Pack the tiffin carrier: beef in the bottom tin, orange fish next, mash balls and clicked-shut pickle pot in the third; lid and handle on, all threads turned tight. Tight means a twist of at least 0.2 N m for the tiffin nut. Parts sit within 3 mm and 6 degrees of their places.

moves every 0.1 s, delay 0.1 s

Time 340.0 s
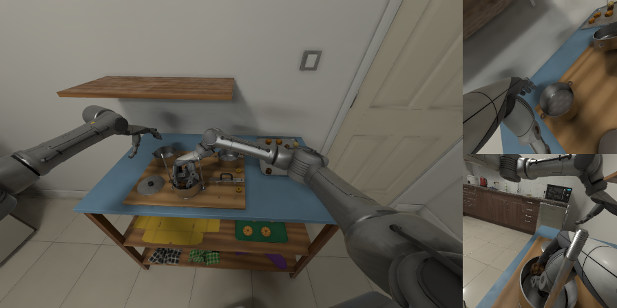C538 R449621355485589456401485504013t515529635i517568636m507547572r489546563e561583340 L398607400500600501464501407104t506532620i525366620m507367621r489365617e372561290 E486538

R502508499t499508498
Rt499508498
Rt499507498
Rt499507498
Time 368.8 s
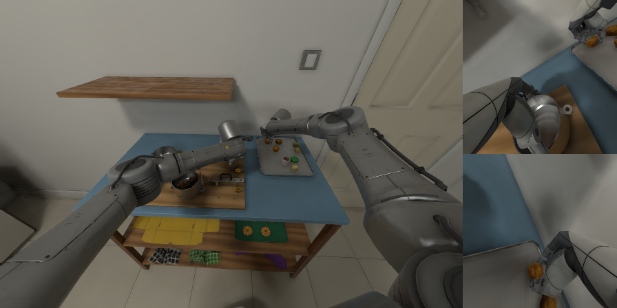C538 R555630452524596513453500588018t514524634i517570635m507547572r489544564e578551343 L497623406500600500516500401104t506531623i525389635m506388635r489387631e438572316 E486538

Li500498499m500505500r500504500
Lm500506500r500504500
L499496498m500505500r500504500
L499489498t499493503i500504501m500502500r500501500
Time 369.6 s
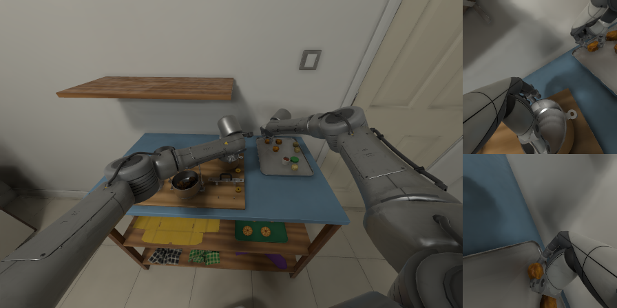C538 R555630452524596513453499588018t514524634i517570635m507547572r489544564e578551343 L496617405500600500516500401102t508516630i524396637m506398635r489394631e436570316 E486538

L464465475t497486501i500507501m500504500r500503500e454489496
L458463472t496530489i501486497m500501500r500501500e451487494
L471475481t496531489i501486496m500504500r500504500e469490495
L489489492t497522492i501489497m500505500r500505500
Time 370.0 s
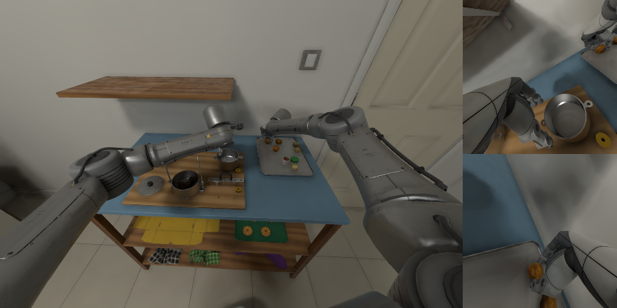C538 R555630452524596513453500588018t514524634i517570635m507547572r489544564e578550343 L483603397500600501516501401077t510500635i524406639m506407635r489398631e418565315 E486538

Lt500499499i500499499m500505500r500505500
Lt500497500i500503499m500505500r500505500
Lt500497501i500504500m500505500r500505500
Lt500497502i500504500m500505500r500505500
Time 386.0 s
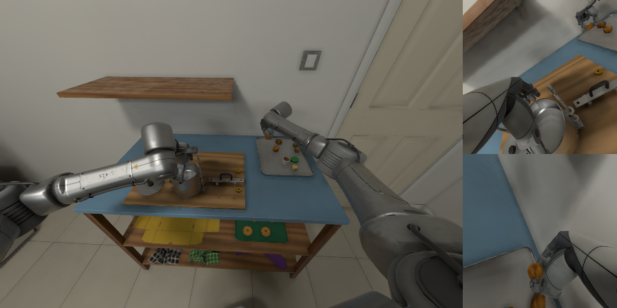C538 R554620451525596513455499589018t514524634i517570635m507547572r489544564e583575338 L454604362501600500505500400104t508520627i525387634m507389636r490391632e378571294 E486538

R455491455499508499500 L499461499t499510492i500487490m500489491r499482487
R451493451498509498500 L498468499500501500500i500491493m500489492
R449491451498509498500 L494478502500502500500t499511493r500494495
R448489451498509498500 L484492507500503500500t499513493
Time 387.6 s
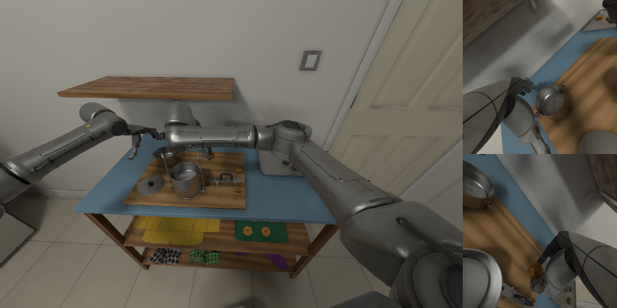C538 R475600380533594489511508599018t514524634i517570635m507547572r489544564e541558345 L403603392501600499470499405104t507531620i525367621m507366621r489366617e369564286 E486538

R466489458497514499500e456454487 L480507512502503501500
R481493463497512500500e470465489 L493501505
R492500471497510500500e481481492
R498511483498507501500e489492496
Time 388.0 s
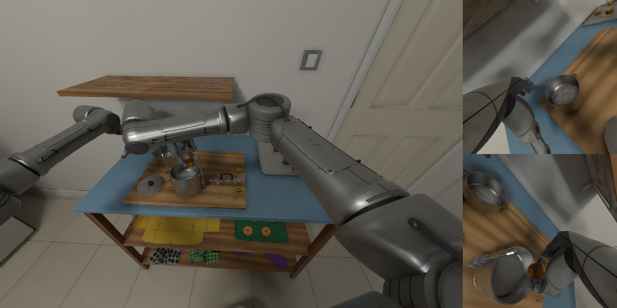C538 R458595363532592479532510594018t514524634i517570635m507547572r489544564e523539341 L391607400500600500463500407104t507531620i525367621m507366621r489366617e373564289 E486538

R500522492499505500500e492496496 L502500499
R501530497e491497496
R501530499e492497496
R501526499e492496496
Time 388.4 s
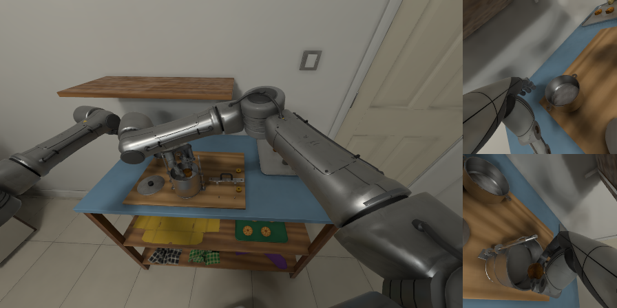C538 R456604357530592474541512590018t514524634i517570635m507547572r489544564e519536339 L390608400500600500463500407104t507531620i525367621m507366621r489366617e373564289 E486538

R502521499e492496496
R501511499500500501500e495497497
Re498501499
L501499499
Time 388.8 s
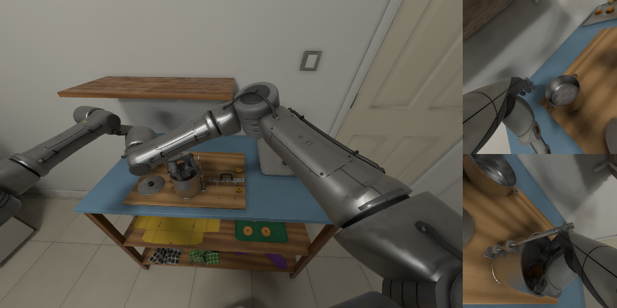C538 R457613357530592474541512590018t514524633i517570635m507547572r489544564e516534338 L391608400500600500463500407104t507531620i525367621m507366621r489366617e373564289 E486538

hold
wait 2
R503499500 L502498499
R504500501 L503498499
R503500501
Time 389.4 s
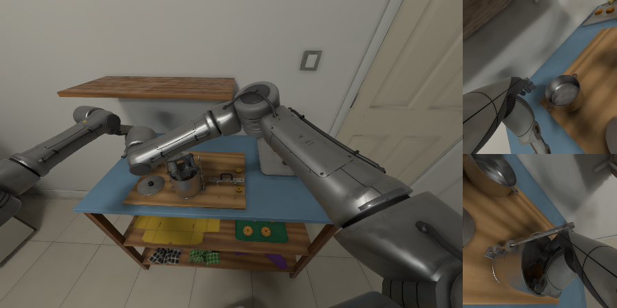C538 R457613357529592474541512590018t514524633i517570635m507547572r489544564e517534338 L390608400500600500463500407104t507531620i525367621m507366621r489366617e373564289 E486538

hold
hold
hold
R501498499t500502500i500498500e496497498
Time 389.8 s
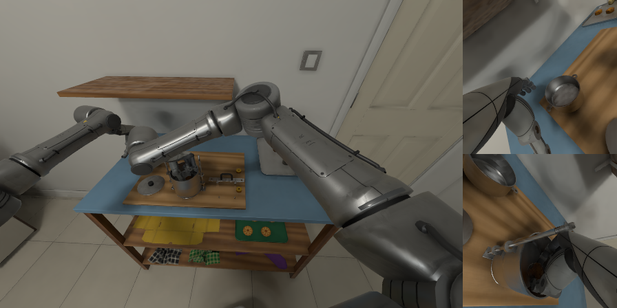C538 R457613357529592474541513590018t514524633i517570635m507547572r489544564e517534338 L391607400500600500463500407104t507531620i525367621m507366621r489366617e373564289 E486538

R502496499t500501500i500499500e496492497
R502489499t500499500i500501500e497486496
R501480499e499484496
R501469499t500499500i500501500e500481496
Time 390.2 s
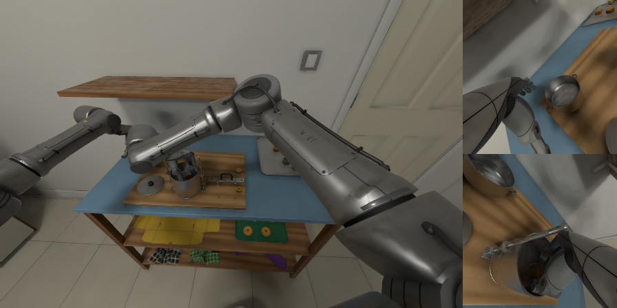C538 R457610357529592474541512590020t514523634i517571635m507547572r489544564e516530337 L391608400500600500463500407104t507531620i525367621m507366621r489366617e373564289 E486538

R501464500t500499500i500501500e502481496
R502468503501501501500t499495500i500509500m500500502r500499503e503484497
R504478509502502503500t499491500i500513500r500499505
R508491520502502505500t498489500i499514500m499500506r500499506
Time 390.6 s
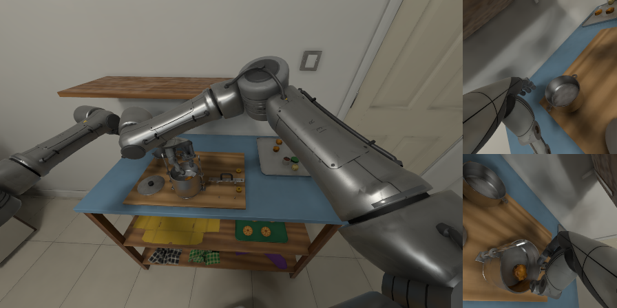C538 R457599358529592475541512590022t514522634i517573635m507547573r489544565e518522336 L391607400500600500463500407104t507531620i525367621m507366621r489366617e373564290 E486538

R516501531503503506500t499493500i500509500m499500506 L503499500
R530507538505504506500i500505500 L509501502500498500500
R542508539505504507500t500501500i500502500r500500501 L516503505500497500500
R553508537505504507500e550504513 L529506509500494500500
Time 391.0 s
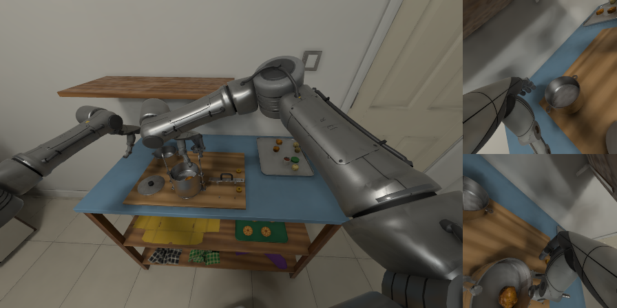C538 R465599372519596479545511589039t512512634i517588635m506547579r489543570e527522339 L393608401500600500465500406104t507531620i525367621m507366621r489366617e373564290 E486538

R559507534506504507500e556503510 L540508513500490500500
R562508533506504506500e560510508 L544510515500488500500
R562509532506505507500e559513505 L543510515500489500500
R560511534506505507500e554513501 L534508511500492500500
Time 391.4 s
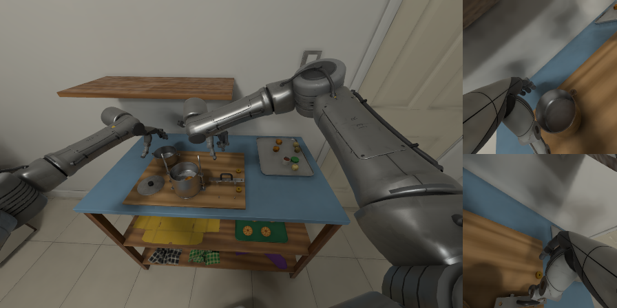C538 R488603387509598485549509587038t512513634i516588635m506547580r489543571e550524343 L408612406500600500478500402104t507531620i525367621m507366621r489366617e379567295 E486538

R558512535507505507500e550513498 L523505507500495500500
R557514536507505506500e545514496 L510501503
R556514538507505506500e540516495 L504499500
R555513539507505506500e536517494
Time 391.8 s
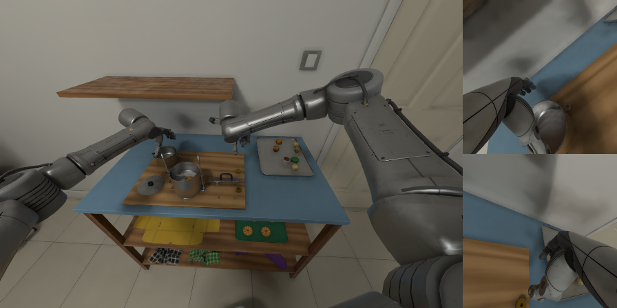C538 R511608402499600494554506584038t512513634i516588635m506547580r489543571e572528342 L415614410500600499485499401104t507531620i525367621m507366621r489366617e386569300 E486538

R555512539507505506500e533517493
R554511539507505506500e528516493
R555510540506505505500e522516494
R554510540506504505500e516516496
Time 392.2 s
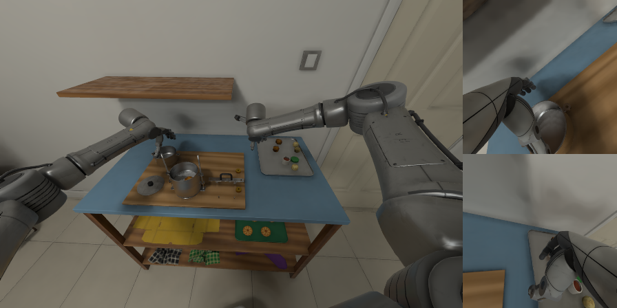C538 R534614419490599503560504580038t512513634i516588635m506547580r489543571e587534339 L416614409500600500485500401104t507531620i525367621m507366621r489366617e386569300 E486538

R553510541506504504500
R553511541506504504500
R552511541506504504500
R549510538506503503500e494521504
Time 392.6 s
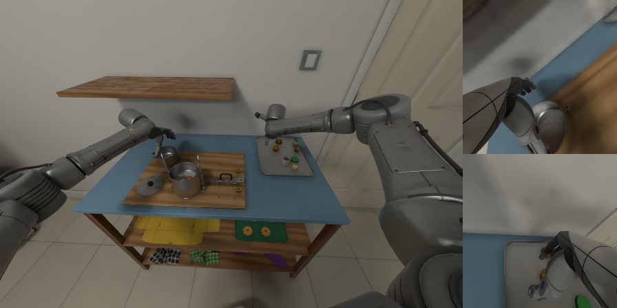C538 R556619437484598510564502577038t512513634i516588635m506547580r489543571e593540337 L416614409500600500485500401104t507531620i525367621m507366621r489366617e386569299 E486538

R543508534505503502500
R531505526504502501500
R520503516503502501500
R509500508
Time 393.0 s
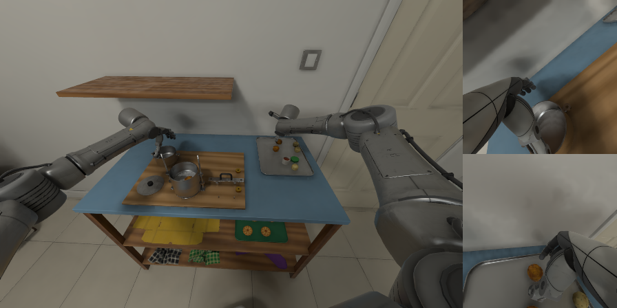C538 R573622450482597515566501575038t512513634i516588635m506547580r489543571e591548338 L415614409500600500485500401104t507531620i525367621m507366621r489366617e385569299 E486538

hold
hold
hold
R498499498
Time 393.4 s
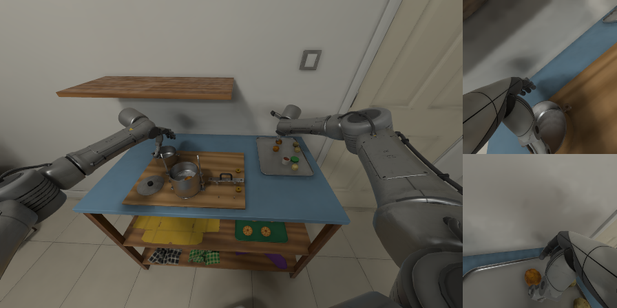C538 R575622451481597517567500574038t512513634i516588635m506547580r489543571e590550339 L415614409500600500485500401104t507531620i525367621m507366621r489366617e385569299 E486538

hold
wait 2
R498498498 L499499498
R497498497 L498499498
hold
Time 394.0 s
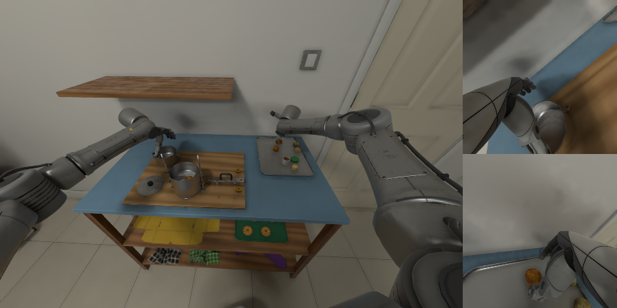C538 R574622451482597517567500574038t512513634i516588635m506547580r489543571e590550339 L415614409500600500484500401104t507531620i525367621m507366621r489366617e385569299 E486538

hold
hold
R500505499t500501500i500497500
R500513499t501503500i500495500
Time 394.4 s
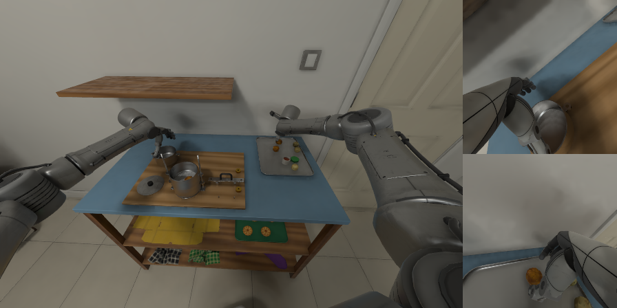C538 R574622451482597517567500574038t512513634i516588635m506547580r489543571e590549339 L415614409500600500484500401104t507531620i525367621m507366621r489366617e385569299 E486538

R499517498i500495500 L499500499
R499516498i500495500
R500509498500499500500t500502500i500495500
Rt500502500i500495500
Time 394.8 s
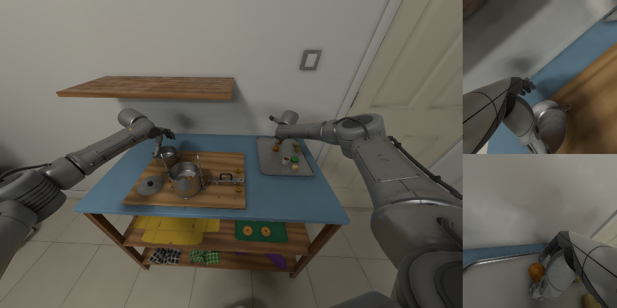C538 R574629451482597516567500574032t513516634i516582635m506547580r489543571e589554339 L415614409500600500484500401104t507531620i525367621m507366621r489366617e385569299 E486538

Rt501503500i500495500
Rt501503500i500495500
Rt501504500i500495500
R499499498i500495500
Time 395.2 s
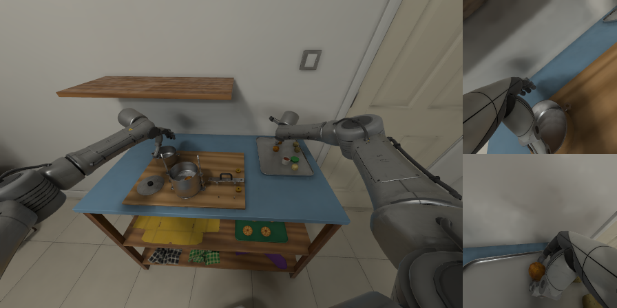C538 R574630451481597516566500575026t513519634i517576635m506547580r489543571e588554339 L415614409500600500485500401104t507531620i525367621m507366621r489366617e385569299 E486538

Rt501504501i500495500
Rt501504501i500495500
Rt501504500i500495500
Rt501506500i500495500
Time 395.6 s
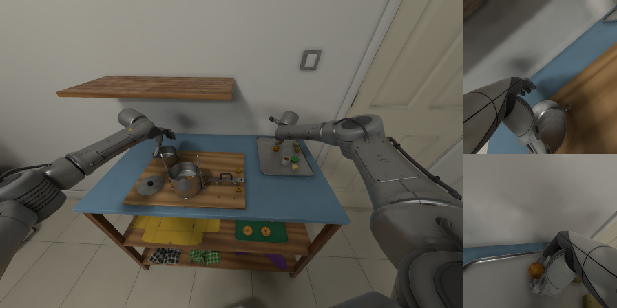C538 R574630451481597516566500575020t514523635i517571636m506547580r489543571e588554339 L415614409500600500484500401104t507531620i525367621m507366621r489366617e385569299 E486538

Rt500505499i500496499
Rt500506499i500494498m500500497r500500497
R500498498t500506499
R500495498t501508499i501492498m500500496r500500497
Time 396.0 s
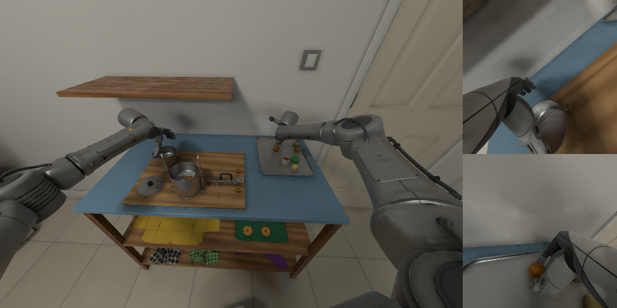C538 R574630451481597516566500575018t514525634i517570636m506547579r489543570e588554339 L415614409500600500484500401104t507531620i525367621m507366621r489366617e385569299 E486538

R499488498t501508499m500500497r500500497
R499480498
R498475497t501508498m500500497r500501497e498485501
R495474495500499500500t500508498m500500497e500483500
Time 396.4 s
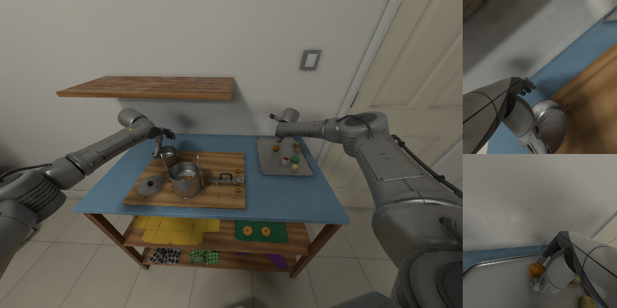C538 R574625451481597516566500575017t514525634i517570636m507547575r490543566e589552339 L415614409500600500484500401104t507531620i525367621m507366621r489366617e385569299 E486538

R484479488500497500500t500508499
R473485481499495500500t500507499r500501499
R458490473499493500500
R449492466499493500500t500507499
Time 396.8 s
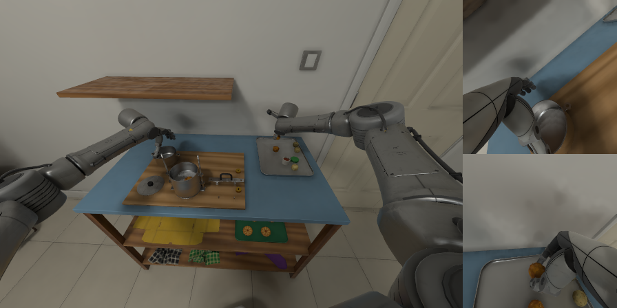C538 R566618446481597515562500578017t514525634i517570636m507547572r489545564e593545337 L415614409500600500484500401104t507531620i525367621m507366621r489366617e385569299 E486538

R443492462500492500500t500508499e501490499
R442490462500492500500t500508498e496489501
R441488462499491501500t500508498e492490503
R441487463498491501500t500507498e490490503
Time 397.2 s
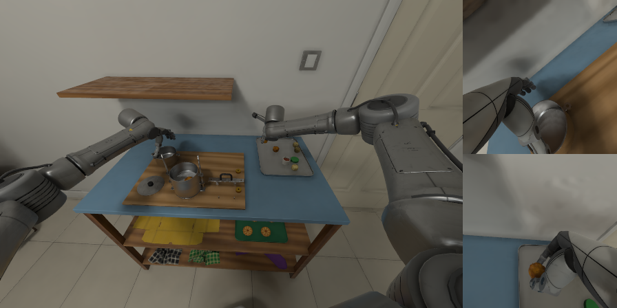C538 R543615432480597514554499584017t514525634i517570636m507547572r489545564e595540336 L415614409500600500484500401104t507531620i525367621m507366621r489366617e385569299 E486538

R442486463498490501500t500507499e486490505
R443486462499491500500t500507499e483490506
R443487461499491500500t500507499 L500498498
R443487461499491500500t500508499
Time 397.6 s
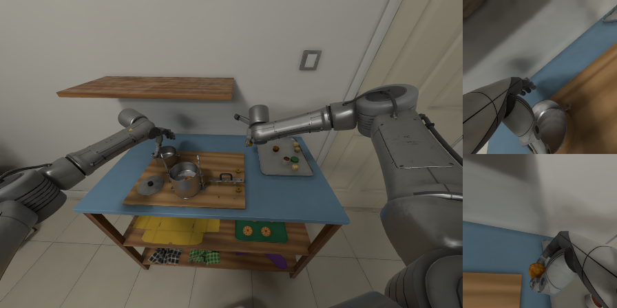C538 R522610418478597510544501590017t514525634i517570636m507547572r489545564e592535337 L415614409500600499484500401104t507531620i525367621m507366621r489366617e385569299 E486538

R442489461499491500500t500508499e474495509
R443489463499491500500t500508499e471494509
R441489464499491501500t500507498e465496510
R441489465499491501500t500507498e464496509
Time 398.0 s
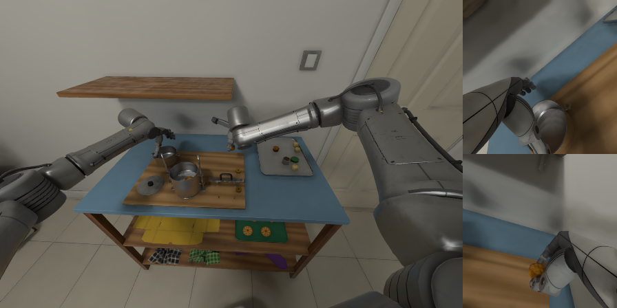C538 R496604401477597506530501595017t514525634i517570636m507547572r489545564e582532340 L415614409500600500485500401104t507531620i525367621m507366621r489366617e385569299 E486538

R442489464499491500500t500507498e461495508
R443489464499491500500t499507499e458497507
R446488460499492500500t499507499e460496505
R449487457500492501500t499507499i501492498e461493502
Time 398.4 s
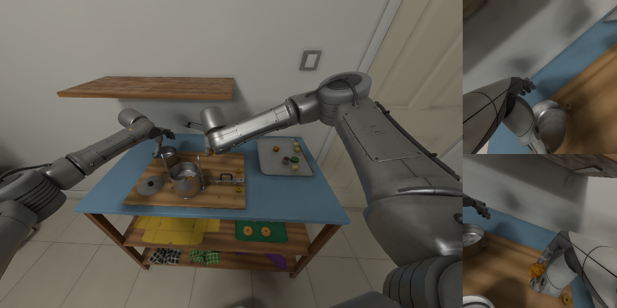C538 R474601388476597503520502598017t514525634i517570636m507547572r489545564e567530343 L415614409500600500485500401104t507531620i525367621m507366621r489366617e386569299 E486538

R454487452500492501500t499508499
R460489451499493500500t499508499
R470493457499494500500t499508499
R478500466500495500500t499508499
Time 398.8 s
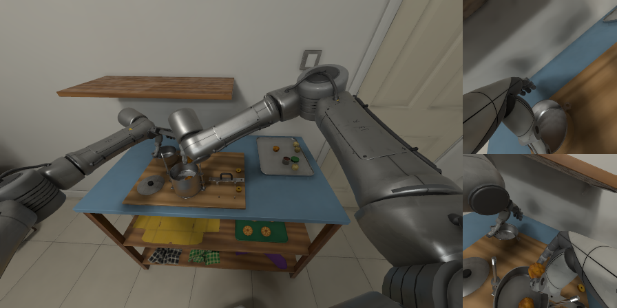C538 R455596370476597500509502600017t514525634i517570636m507547572r489545564e553526344 L415614409501600500485500401104t507531620i525367621m507366621r489366617e386569300 E486538

R488510480500496500500t499508498e487506501
R495517490t499508498e492510502
R500525497499499501500t499508498e496517503
R501530499t499507499
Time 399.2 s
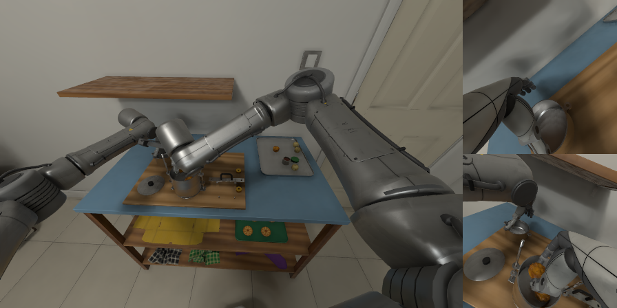C538 R448599360476597499504502600017t514525634i517570636m507547572r489545564e546528344 L415614409501600500484500401104t507531620i525367621m507366621r489366617e386569300 E486538

R502528500t499507499 L501499499
R502522499t499507499
R501512499t499508499
Rt499508499
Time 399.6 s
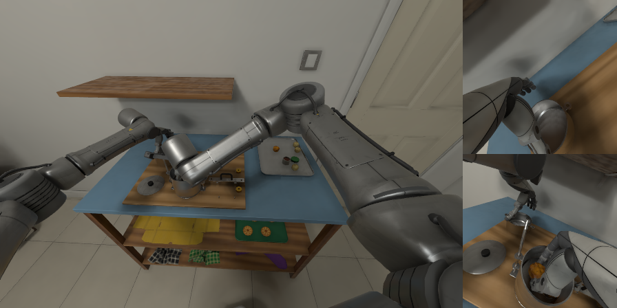C538 R448612360475597497503503600017t514525634i517570636m507547572r489545564e545536345 L415614409501600500484500401104t507531620i525367621m507366621r489366617e386569299 E486538

Rt499508498
R501499499t499508498
Rt499508498
Rt499508499
